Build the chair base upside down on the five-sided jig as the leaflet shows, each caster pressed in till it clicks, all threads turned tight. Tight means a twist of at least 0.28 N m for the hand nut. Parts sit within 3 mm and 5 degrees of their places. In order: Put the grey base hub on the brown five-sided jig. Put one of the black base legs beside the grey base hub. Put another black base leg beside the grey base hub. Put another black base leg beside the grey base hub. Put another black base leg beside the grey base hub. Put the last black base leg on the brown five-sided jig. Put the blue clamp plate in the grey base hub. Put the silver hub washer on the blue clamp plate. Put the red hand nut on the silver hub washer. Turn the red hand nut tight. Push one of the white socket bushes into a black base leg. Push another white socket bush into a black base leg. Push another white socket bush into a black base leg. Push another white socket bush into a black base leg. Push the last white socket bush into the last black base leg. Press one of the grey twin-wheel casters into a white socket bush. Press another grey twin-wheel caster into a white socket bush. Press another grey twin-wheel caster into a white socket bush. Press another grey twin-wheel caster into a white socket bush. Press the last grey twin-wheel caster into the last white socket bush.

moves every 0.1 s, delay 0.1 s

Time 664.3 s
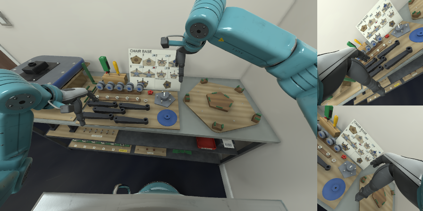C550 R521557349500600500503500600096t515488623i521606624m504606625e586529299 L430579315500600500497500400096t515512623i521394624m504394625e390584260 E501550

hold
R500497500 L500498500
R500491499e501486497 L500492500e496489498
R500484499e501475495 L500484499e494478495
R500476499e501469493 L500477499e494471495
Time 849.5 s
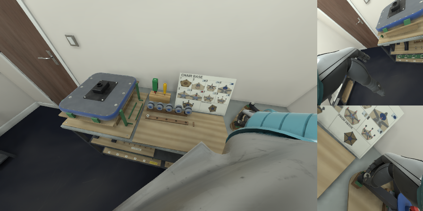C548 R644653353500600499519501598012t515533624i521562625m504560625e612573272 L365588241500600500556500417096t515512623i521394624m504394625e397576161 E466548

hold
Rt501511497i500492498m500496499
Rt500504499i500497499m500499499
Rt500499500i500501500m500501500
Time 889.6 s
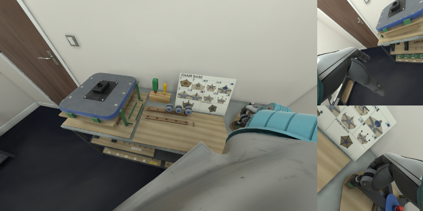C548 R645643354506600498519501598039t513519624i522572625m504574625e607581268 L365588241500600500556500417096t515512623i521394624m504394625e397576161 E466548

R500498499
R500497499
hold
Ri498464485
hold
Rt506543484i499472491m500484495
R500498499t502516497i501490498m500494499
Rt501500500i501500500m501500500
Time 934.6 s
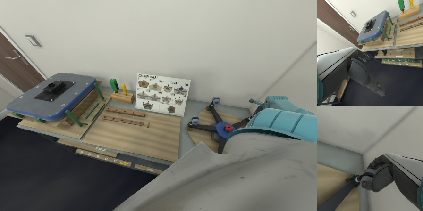C548 R669643360502600496578501563039t513519624i523572625m505574625e610568292 L364588241500600500556500417096t515512623i521394624m504394625e397576161 E466548

hold
R499499499t503530492i498481495m500489497
Rt499500500i500499500m500499500
Rt500499500i500501500m500501500
Rt500499500i501501500m500501500
Rt500499500i500501500m500501500
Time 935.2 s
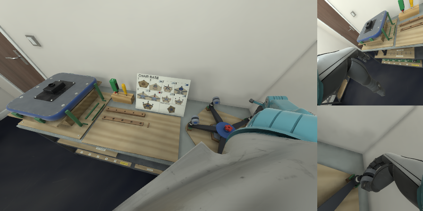C548 R669642360502600496578501563044t513517624i523575625m505576626e610568292 L364588241500600500556500417096t515512623i521394624m504394625e397576161 E466548

Rt500498500i500501500m500502500
Rt501492500i499508500m500508500
Rt502493500i499510500m499510499
Rt502496500i499508500m499506499
Rt501500500i499501500m499500500
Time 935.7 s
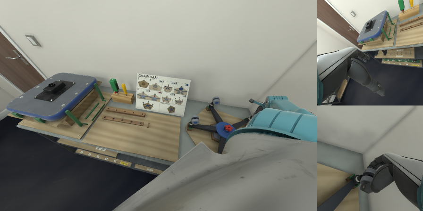C548 R669642360502600496578501563057t514511624i522582626m505583626e610568292 L365588241500600500556500417096t515512623i521394624m504394625e397576161 E466548

R500494500i499497500m500496500
R500484500t500501500
R499473500t500501500
R497467499e515481483
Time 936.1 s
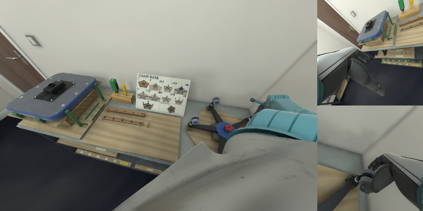C548 R669639360502600496578501563057t515511624i521583626m504583625e612566289 L365588241500600500556500417096t515512623i521394624m504394625e397576161 E466548

R488464498e515483477
R475463496e510496470
R463465492e503511467
R454468490e497518470
